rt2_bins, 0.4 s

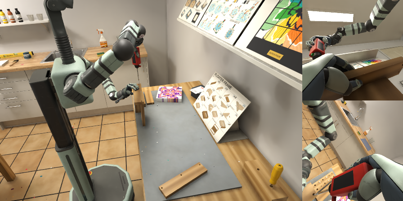R 430 59 438, 0 8 -100, -5 100 8, 31, tips -9 17 100, 19 56 104, 5 65 105, -14 61 101. L 393 -21 231, 44 -90 -3, -5 1 -100, 12, tips 11 -28 104, 15 -52 105, 1 -53 105, -10 -53 102. Base. Camera 154 -1069 816, 26 81 -53, 94 -35 -7

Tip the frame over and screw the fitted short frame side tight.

0 128 128 120 128 128 128 204 128 128 128 128 128 128 128 128 128 128 128 128 128 128 128 128 128 128 255 128 128 128 128 130 126 128 128 128 128 128 128 128 128 128
